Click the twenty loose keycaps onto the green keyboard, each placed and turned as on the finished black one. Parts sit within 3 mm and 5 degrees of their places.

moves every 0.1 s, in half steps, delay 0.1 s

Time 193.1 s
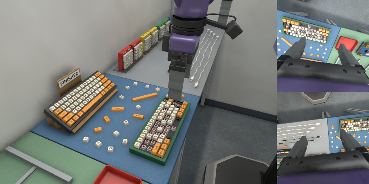C535 R574547429500600500462500407094e627486494 L524566349500600500462500408094e595478380

hold
B500500494
B500500479
R501500502 L501500502 B500500460
B500500446
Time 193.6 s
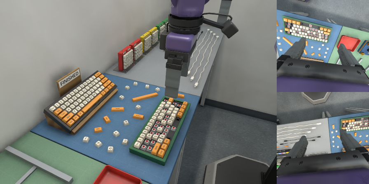C535 R575547432500600500459500409094e629486495 L522566354500600500459500409094e595478381

L500498508 B500500443
B500500450
L500500500 B500500466
hold
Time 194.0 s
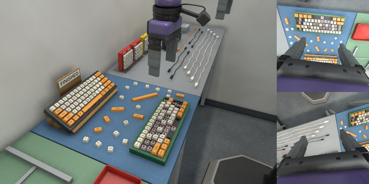C535 R580547446500600500446500416094e643486499 L516565376500600500446500416094e592478391

L500502492
hold
R499500498
hold
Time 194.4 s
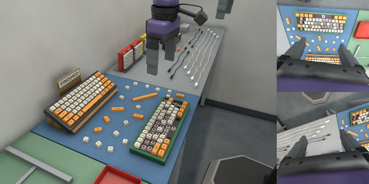C535 R580547445500600500445500417094e646486499 L516566377500600500445500417094e592478393

L501498502
hold
hold
hold
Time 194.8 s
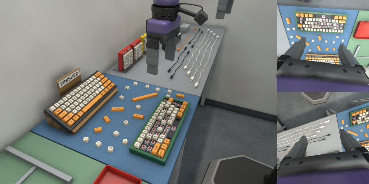C535 R581547446500600500445500417094e645486499 L516566377500600500445500417094e592478393

hold
hold
hold
L499506498498498499500
L500520492495496495500e484500488
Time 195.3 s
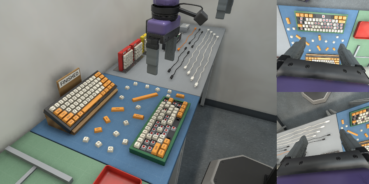C535 R581547446500600500445500417094e645486499 L516566377500600500445500417094e592478393

L498540486490492492500e471498475
L497558482487488491500e456498460
L493572481483486490500e444504453
L488582487482488494500e435510441
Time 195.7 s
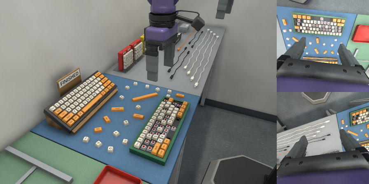C535 R581547446500600500445500417094e645486499 L516570375503600496447498415094e587478389

L480590495485488500500e428516432
L471592508489490507500e424522425
L464590522497490513500e425530421
L456582538505490519500e428536418
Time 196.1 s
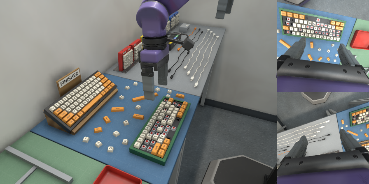C535 R580547446500600500445500417094e645486499 L513587373507599486455491411094e575480378

L452572552512488524500e437540417
L450558561519488526500e444542422
L452544562523488525500e454542429
L457528557525490522500e466538441
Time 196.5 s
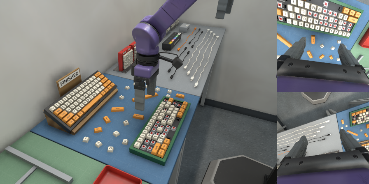C535 R580547446500600500445500417094e645486499 L505601381496599491463490408094e563487363

L465516547521490517500e475530453
L474508534518494512500e485522467
L487502520510496508500e493512481
hold
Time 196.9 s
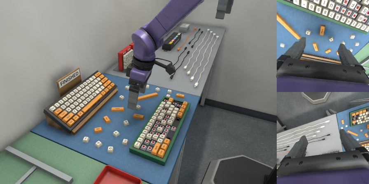C535 R580547446500600500445500417094e645486499 L498605390485599503469498405094e557493355

hold
L500500500
hold
hold
R513500519 L500512500500500500460
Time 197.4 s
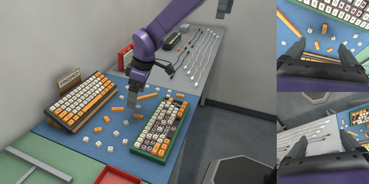C535 R581547446500600500445500417094e645486499 L497605391483598505470500405094e557494354

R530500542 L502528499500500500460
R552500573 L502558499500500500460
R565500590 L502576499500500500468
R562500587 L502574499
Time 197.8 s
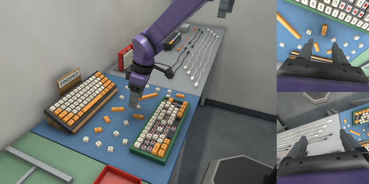C535 R585547452499600500445500417094e651487504 L497610391483598505470500405042e555496355

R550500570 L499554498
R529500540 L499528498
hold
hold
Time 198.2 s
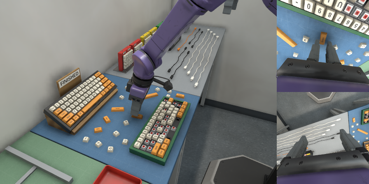C535 R594547464499600499445499417094e663489513 L497620391484599505470500405021e551501359

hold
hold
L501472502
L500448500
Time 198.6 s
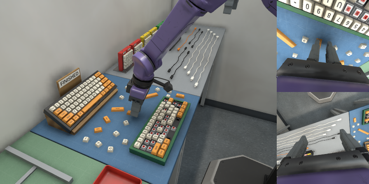C535 R594547465500600500445500417094e663489513 L497621391483598505470500405021e551502359

L500430500
L501436498
L502442499e522476475
L500452500
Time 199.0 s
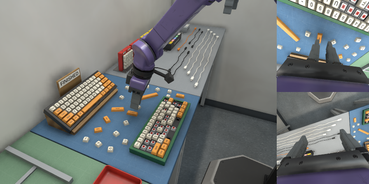C535 R594547465500600500445500417094e663489513 L497611391483598505470500405021e555496356

L500462500
L500472500
L500484500
hold
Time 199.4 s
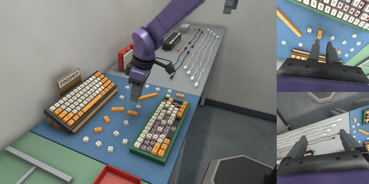C535 R594547465500600500445500417094e663489513 L497603391483598505470500405021e558493352

hold
hold
hold
L499506502
L495516505
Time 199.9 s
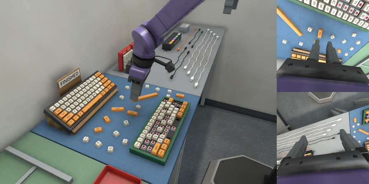C535 R594547465500600500445500417094e663489513 L497602391483598505470500405021e558493352

L489542511500502500500
L482566517
L475582523500502500500
L475582523500504500500
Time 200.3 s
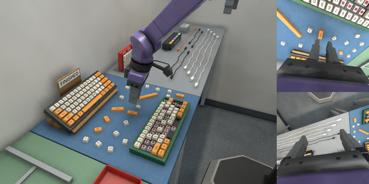C535 R595547465500600500445500417094e663489513 L495609392484599505469500405021e555497355

L482562517
L489538511
hold
hold
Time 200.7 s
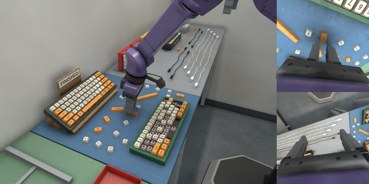C535 R594547465500600500445500417094e663489513 L492621396484599505468500405021e548505361

L500500500
hold
hold
L500508500
L500516500
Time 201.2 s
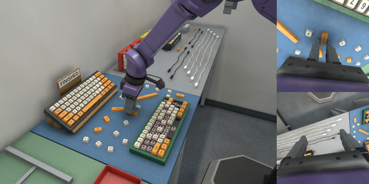C535 R594547465500600500445500417094e663489513 L492621396484599505467500405021e548506361

L498516501
hold
hold
hold
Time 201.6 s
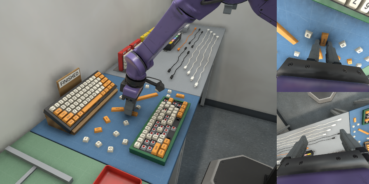C535 R594547465500600500445500417094e663489513 L491624396484599506467500405021e547507362

hold
hold
L502500499502500501489
hold
hold
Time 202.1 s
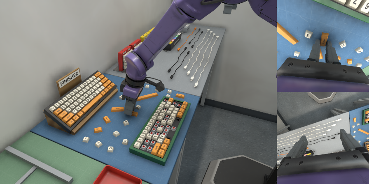C535 R594547465500600500445500417094e663489513 L491624396483598506467500405014e547507362

hold
L502492499500496500500
L506480500499492498500
L526460504499474498500
L552442509499450498500e546432540
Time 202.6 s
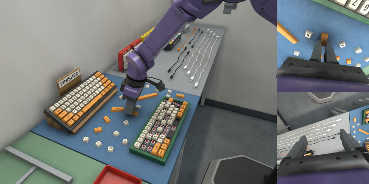C535 R594547465500600500445500417094e663489513 L492622396483598506469501405014e548506361

L582440511500420500500e567414573
L609452513500394500500e583416604
L628474514499376498500e593434624
L636492514499370498500e595456626
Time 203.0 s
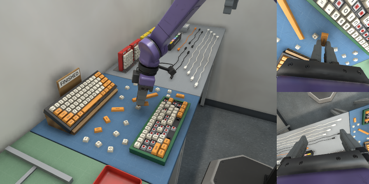C535 R594547465500600500445500417094e663489513 L504613398482598499511501401014e558492372

L630506515499376498500e585478610
L615516513499392498500e569494589
L588520512499418498500
L558516507501448498500
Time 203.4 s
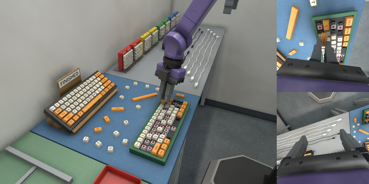C535 R594547465500600500445500417094e663489513 L527612400488598487576501435014e574486393

L530510504501472498500
hold
hold
hold
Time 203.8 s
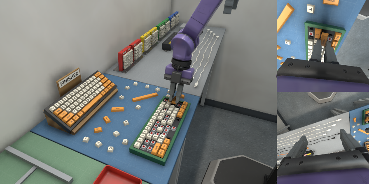C535 R594547465500600500445500417094e663489513 L534615401492599485590500456014e578487398

hold
L501512502
L501520502
L501520502498502501500
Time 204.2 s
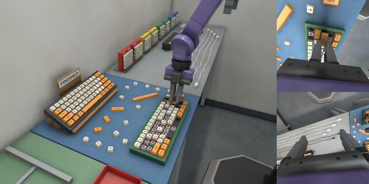C535 R594547465500600500445500417094e663489513 L534616401492599485590500456014e577487398

hold
hold
hold
hold
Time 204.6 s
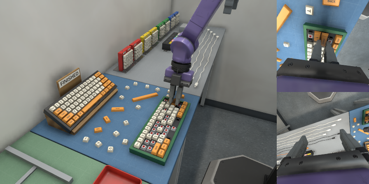C535 R594547465500600500445500417094e663489513 L534617402492598484589500455014e577489400

L500502500500500500510
L500502500500500500508
hold
hold
